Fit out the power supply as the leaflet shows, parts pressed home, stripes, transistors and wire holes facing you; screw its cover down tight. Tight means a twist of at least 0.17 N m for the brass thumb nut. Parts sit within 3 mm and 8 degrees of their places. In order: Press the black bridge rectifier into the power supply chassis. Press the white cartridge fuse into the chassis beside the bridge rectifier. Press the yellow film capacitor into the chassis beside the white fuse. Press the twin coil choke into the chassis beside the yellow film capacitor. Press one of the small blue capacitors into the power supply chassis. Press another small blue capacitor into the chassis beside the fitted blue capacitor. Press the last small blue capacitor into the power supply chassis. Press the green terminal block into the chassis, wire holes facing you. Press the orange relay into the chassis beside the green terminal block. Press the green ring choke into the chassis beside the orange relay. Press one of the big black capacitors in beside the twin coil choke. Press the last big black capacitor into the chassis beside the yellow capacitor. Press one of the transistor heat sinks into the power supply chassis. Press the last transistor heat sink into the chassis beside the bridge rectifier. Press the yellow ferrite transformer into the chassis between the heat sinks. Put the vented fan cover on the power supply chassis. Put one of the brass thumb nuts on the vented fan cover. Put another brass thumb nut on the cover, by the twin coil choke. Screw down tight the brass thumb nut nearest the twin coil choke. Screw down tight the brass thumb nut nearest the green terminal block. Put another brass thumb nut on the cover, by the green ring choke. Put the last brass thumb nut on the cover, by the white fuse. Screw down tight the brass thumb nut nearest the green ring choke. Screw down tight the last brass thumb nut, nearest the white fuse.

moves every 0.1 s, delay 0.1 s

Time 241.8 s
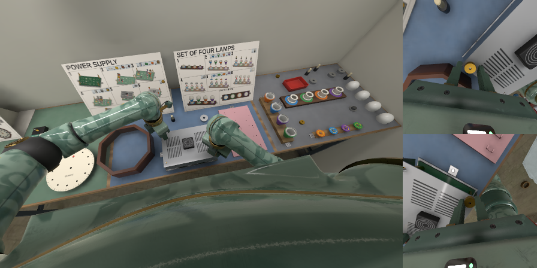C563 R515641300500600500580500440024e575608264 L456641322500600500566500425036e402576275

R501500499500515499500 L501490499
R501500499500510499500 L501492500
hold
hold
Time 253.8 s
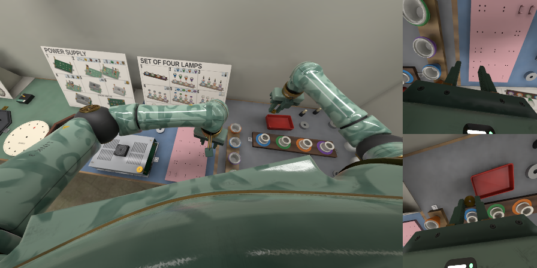C563 R587631348501600505599500487024e615579280 L509631305500600500405500531041e438569293

R498500488
hold
R499500499499500500500
hold
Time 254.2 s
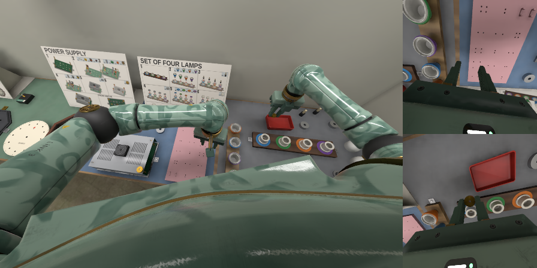C563 R586631344500600500599500487024e617577278 L509631305500600500405500530041e438568293

hold
hold
B498496495
B496489486
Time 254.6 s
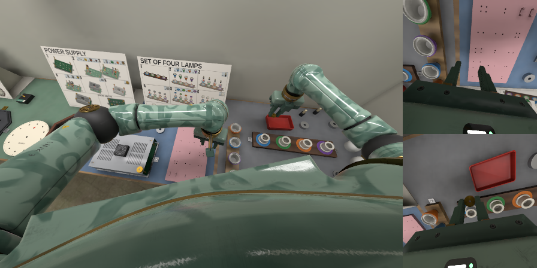C563 R586632344500600500599500487024e617577279 L509631305500600500405500530041e438568293

B493482476
R503500499500500501500 B489475467
R502500499 B486470459
B485466454
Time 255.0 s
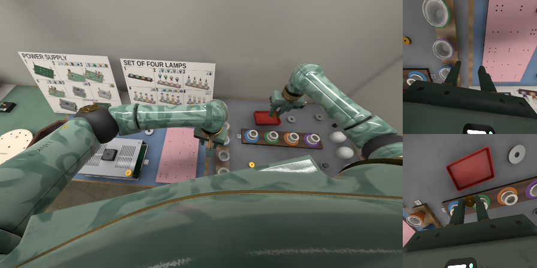C563 R586631344500600500599500487024e615577280 L509631305501600500405501530041e435568292

B484464450
B483463450
B483463451
B485467455
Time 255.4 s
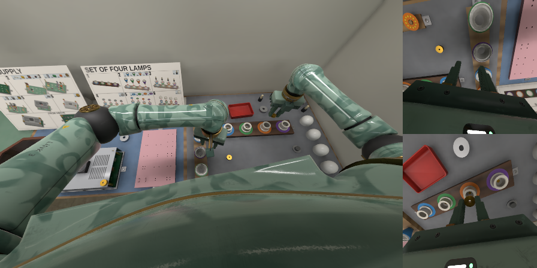C563 R586632344500600500599500487024e614577280 L509631305500600500405500530041e435568292

B487472461
B490477469
B494484479
B497491488
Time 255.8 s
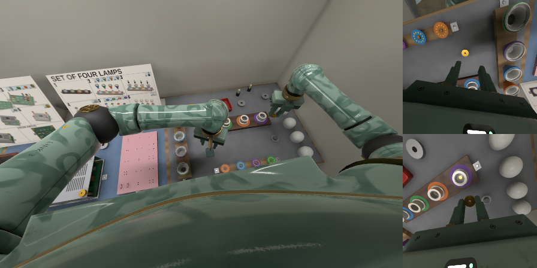C563 R586632344500600500599500487024e615577280 L509631305500600500405500530041e436568293

L498500501500500500500
hold
hold
hold
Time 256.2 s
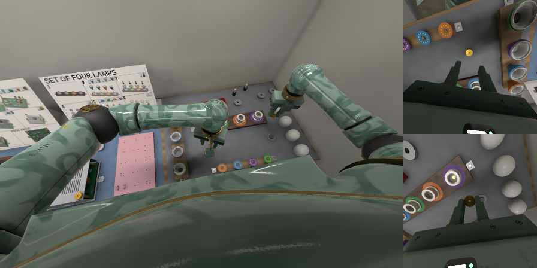C563 R586631344500600500599500487024e617577278 L509631305500600500405500530041e438568293

L501511499500492500500
L500523499500483500500
L500536498500474500500
L501542498501469500500
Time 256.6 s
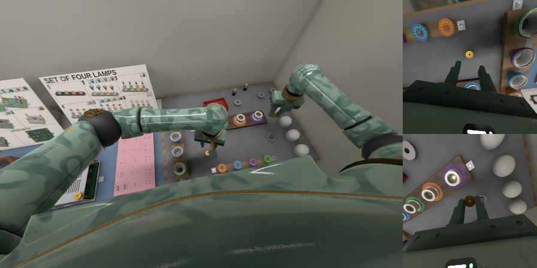C563 R586632344500600500599500487024e617577278 L509637305500600500401500514041e439571292

L501536498501473500500
L501525499501481500500
L500512499500490500500
L500504499
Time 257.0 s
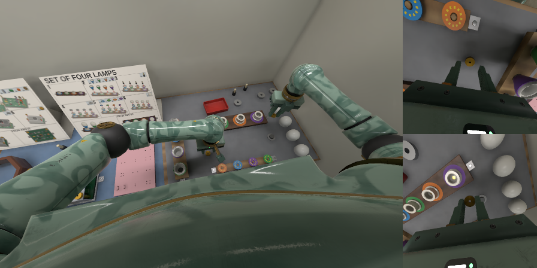C563 R586632344500600500599500487024e617577278 L510650305499600500402499480041e441578287

hold
hold
L500503500
L500507500
L500511499
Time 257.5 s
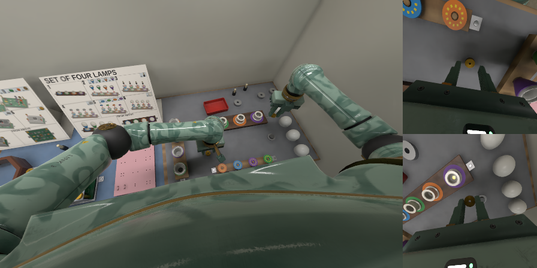C563 R586632344500600500599500487024e617577278 L510652305499600500402499479041e442579286

L500513499501500499500
L500512499
L500509500
hold
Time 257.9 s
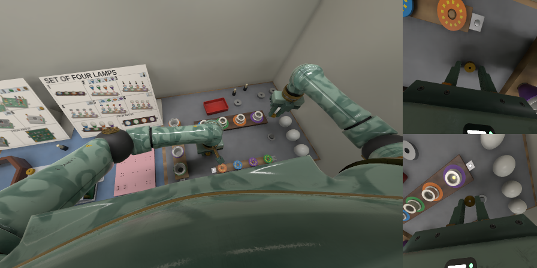C563 R586632344500600500599500487024e617577278 L510657305500600500402500479041e443581284

hold
hold
L499500499500500500472
hold
hold
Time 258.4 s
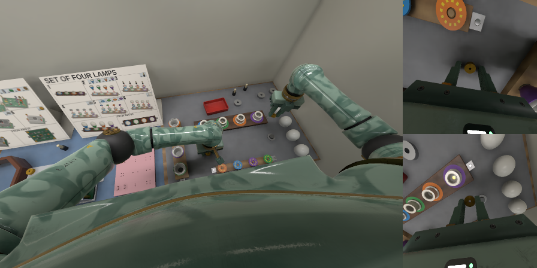C563 R586632344500600500599500487024e617577278 L510657305500600500402500479041e443582284

L500499500
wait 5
L501500500
hold
hold
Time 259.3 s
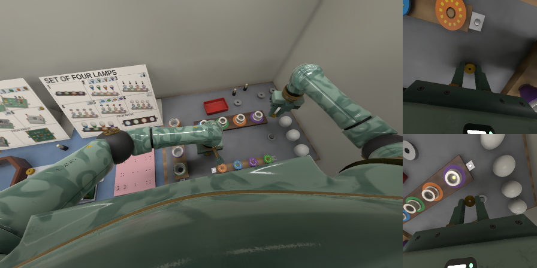C563 R586632344500600500599500487024e617577278 L510658305500600500402500479024e443582284

L500499499
hold
R499499499500499500500 L500498500
R495499499501492500500 L500489500
R489499499501482500500 L500476500
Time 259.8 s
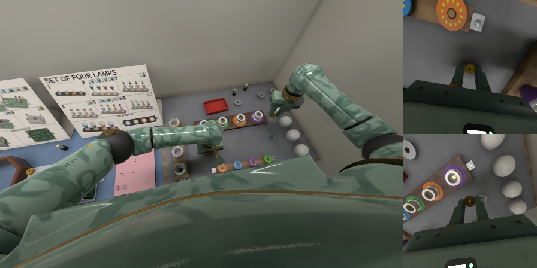C563 R586631344500600500599500489024e617577278 L510657305500600500402500479024e443582284

R481500498502469500500 L500458500
R474499497503459500500 L497446499
R470499496504453501500e490511501 L482448495499495501500
R468499496504450502500e488512501 L465458489499489501500
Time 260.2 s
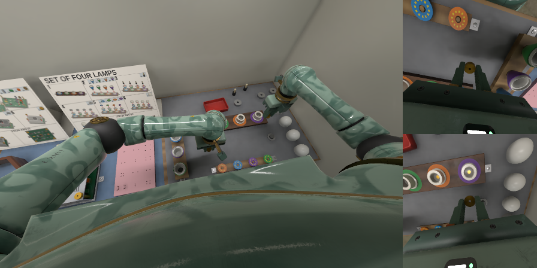C563 R577631343499600503593500536024e615579279 L509639305501600501402501479024e439575289

R466499496503448502500e488511503 L449476484499483500500
R466499496503448502500e488509506 L439491480499480500500
R467499495502448503500e487509507 L434500479499478501500
R468499495502449503500e486509508 L435501479499478501500
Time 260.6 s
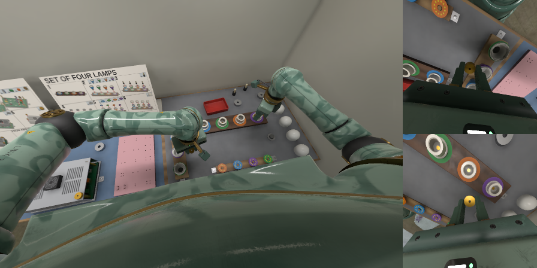C563 R564631341493600504545500590024e610583280 L488630298501600501410501456024e419568289

R467499494501449504500e483508511 L440501480499480501500
R467499494500449504500e481507513 L447500482499483501500
R468499494499448503500e479506516 L460500487500487501500
R469499494499448503500e478506517 L474500491500491500500
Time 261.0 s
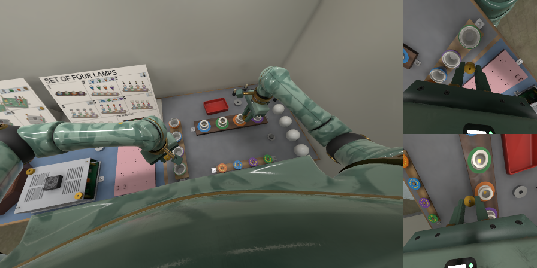C563 R550631339487599496473500596024e604587285 L465631291500600500425501434024e396566278

R469499493499448503500e476504518 L487501496
R469499493498448503500e473503519
R470499494497449502500e471501520
R470499494497449502500e469500520
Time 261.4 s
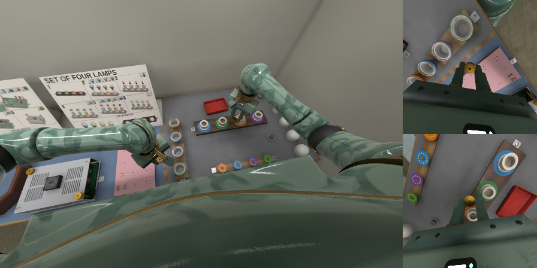C563 R537631336491598484414500551024e593588292 L460631289501600500429501430024e390565272

R471499494497449501500e472493523 L500499499
R471499494497449500500e475486527
R472498495497449500500e475482529
R472498496497449500500e472483525
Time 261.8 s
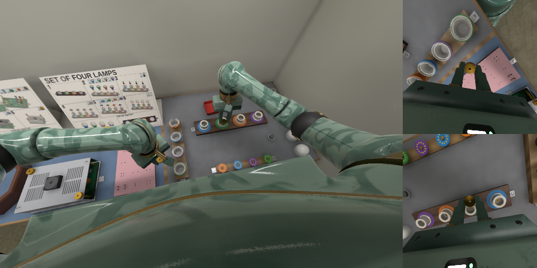C563 R525631334505597477402500480024e581586302 L460631289500600500429501430024e390565272

R472499497498449499500e469483522
R472499497498450498500e468483519
R475499498498455498500e470488514
R478498499499461498500e474492509
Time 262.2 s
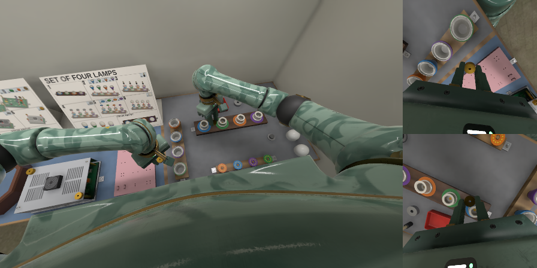C563 R514631333523596483441500419024e569579311 L460631289501600500429501430024e390565272

R484499499500471499500e482493506
R489499499500481499500
R495499499500491500500
R498499499500496500500
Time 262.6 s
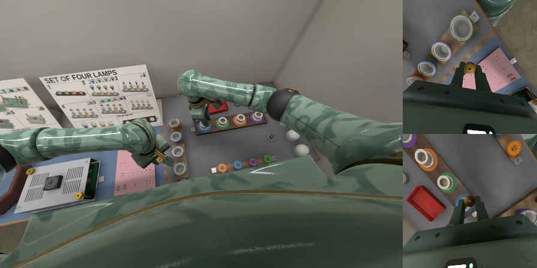C563 R508631333530595492475500403024e560576314 L460631289501600500429501430024e390565272

hold
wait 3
R501500500
hold
hold
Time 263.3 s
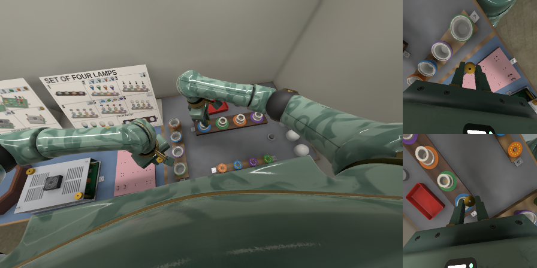C563 R507631332530595493476500403024e560576314 L460631289501600500429501430024e390565272

hold
B500501500
B499504500
B499509500
B498515500
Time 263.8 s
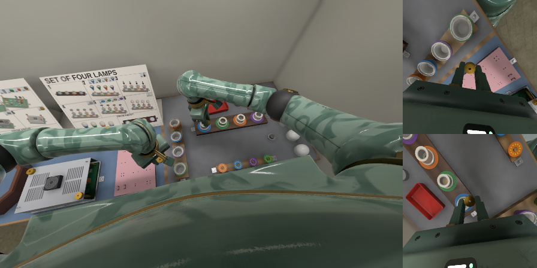C563 R507631332530595493476500403024e560576314 L460631289500600500429501430024e389565272

B497520500
B497524500
B497529500
B496534500
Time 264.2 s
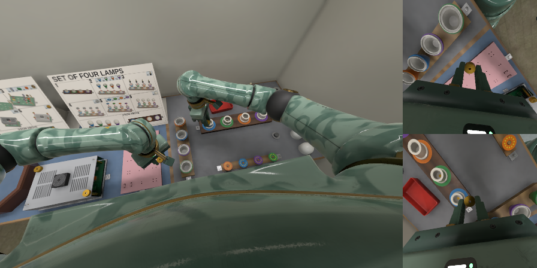C563 R508631333530595493476500403024e560576314 L460631289500600500429501430024e390565272

B495538501
B494542501
B494545500
B494548500
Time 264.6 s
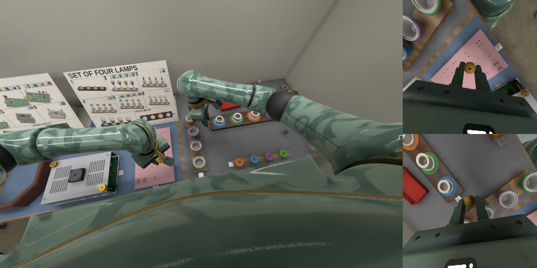C563 R508631332530595493476500403024e560576314 L460631289501600500429501430024e390565272

B494551501
B493552501
B493555500
B493557500
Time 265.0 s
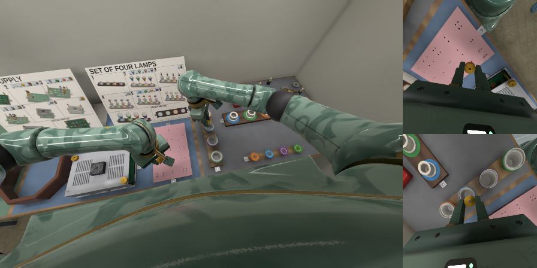C563 R508631332530595493476500403024e560576314 L460631289501600500429501430024e390565272

B493558501
B492559501
B492558501
B493557500
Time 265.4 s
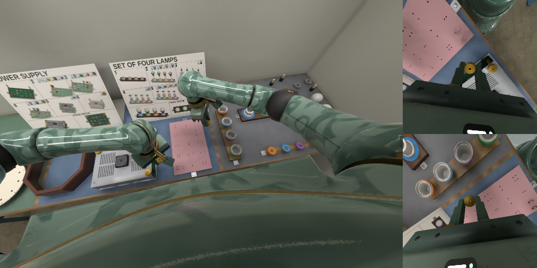C563 R508631332530595493476500403024e560576314 L460631289501600500429501430024e390565272

B493557500
B493556501
B493554501
B493551501
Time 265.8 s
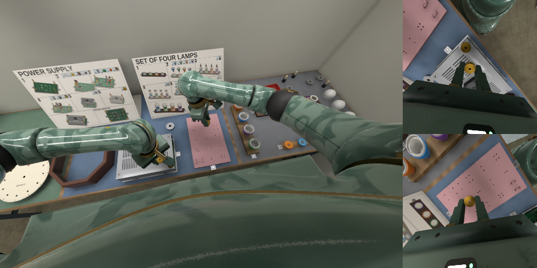C563 R508631332530595493476500403024e560576314 L460631289501600500429501430024e390565272

B494548500
B495545500
B495542500
B495538501
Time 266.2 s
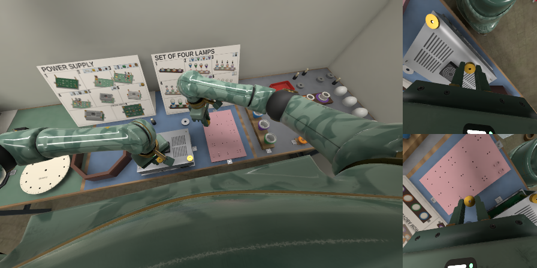C563 R508631333530595493476500403024e560576314 L460631289501600500429501430024e390565272

B495534501
B496530500
B497525500
B498520500
